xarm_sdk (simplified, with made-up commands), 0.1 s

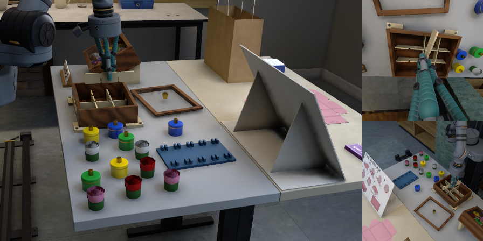R 439 212 930, 7 -1 -100, 76 -65 6, 9. Base. Camera 231 -1197 1435, 28 86 -42, 96 -29 5
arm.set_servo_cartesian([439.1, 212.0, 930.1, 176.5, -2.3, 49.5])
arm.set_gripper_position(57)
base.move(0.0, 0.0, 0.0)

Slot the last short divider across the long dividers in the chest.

arm.set_servo_cartesian([419.8, 246.1, 931.0, 176.1, -2.6, 57.5])
arm.set_gripper_position(0)
